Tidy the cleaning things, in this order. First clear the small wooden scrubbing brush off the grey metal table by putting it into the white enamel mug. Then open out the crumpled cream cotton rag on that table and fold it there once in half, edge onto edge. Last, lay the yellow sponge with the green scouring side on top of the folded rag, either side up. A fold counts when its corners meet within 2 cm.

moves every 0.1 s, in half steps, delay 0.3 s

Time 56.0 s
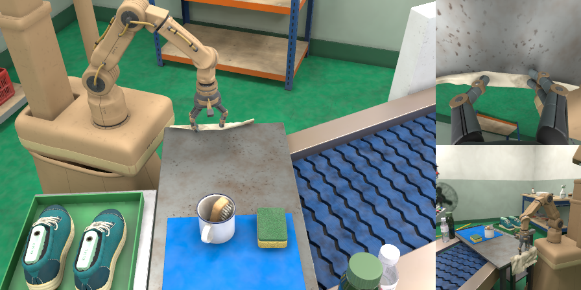C541 R486715521499600500401499484060t500462622i510536623m490537623e443628528

hold
R501512496
R501512478
R502512455
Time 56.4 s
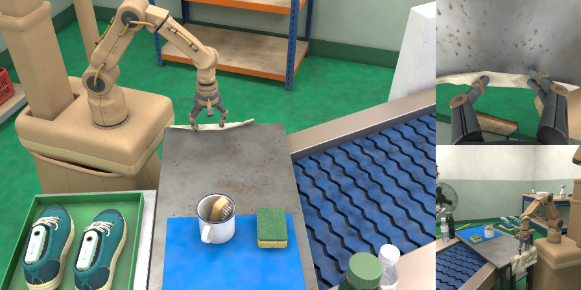C541 R486715521499600500401499484060t500462622i510536623m490537623e443628528

R504512437
R504512427
R503512425m500500501
R503510423
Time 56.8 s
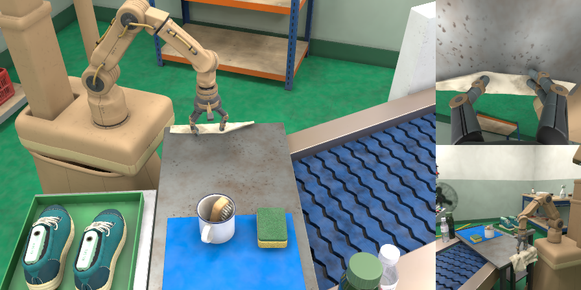C541 R486715513499600501401500484059t500462622i510536623m490536623e443629524

R503510423
R503510423m500501501
R503510423
R502506429m500502501
